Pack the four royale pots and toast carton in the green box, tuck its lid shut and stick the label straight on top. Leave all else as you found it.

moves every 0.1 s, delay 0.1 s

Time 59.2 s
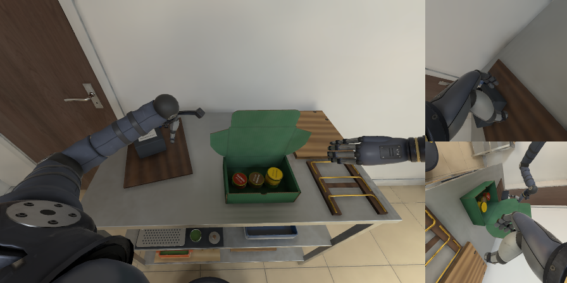C546 R603606337493575566401500489068t515505624i521588625m504588625r488589622l472591609e629581233 L459623384483599497513499401068t515495624i524412625m507412625r490460566l478460560e405594315 E526546

L469499551501489501500
L469500551501489500500
L469500550501489500500
L469502550501489501500
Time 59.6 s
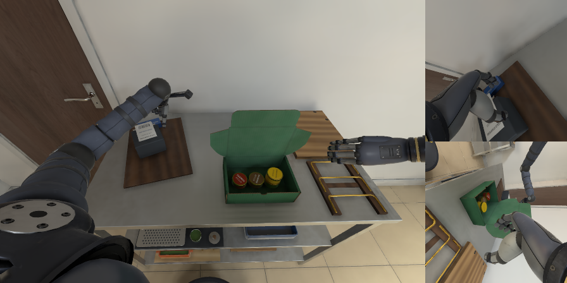C546 R603606337493575566401500489068t515505624i521588625m504588625r488589622l472591609e629581233 L445623406484599494530499405068t515495624i524412625m507412625r490460566l478460560e411592321 E526546

L471511547501490501500
L476521541501492501500
L484526528
L492525515
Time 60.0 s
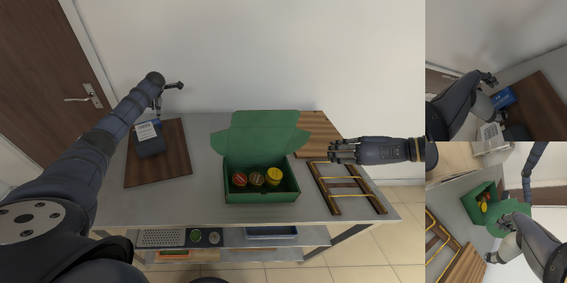C546 R603606337493575566401500489068t515505624i521588625m504588625r488589622l472591609e629581233 L432629425485598491543498410068t515495624i524412625m507412625r490460566l478460560e423588330 E526546

L497515505
hold
L501500500501500500500
hold
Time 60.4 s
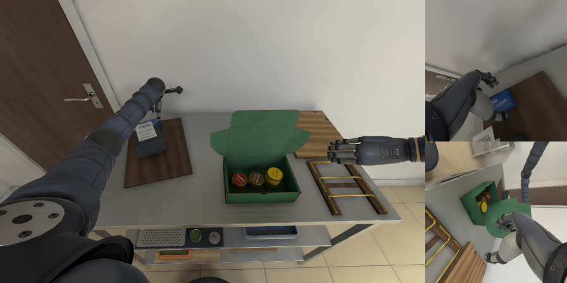C546 R603606337493575566401500489068t515505624i521588625m504588625r488589622l472591609e629581233 L431635428484598492543500410068t515495624i524412625m507412625r490460566l478460560e427589331 E526546

hold
hold
hold
L497504499
L493509498500499500500
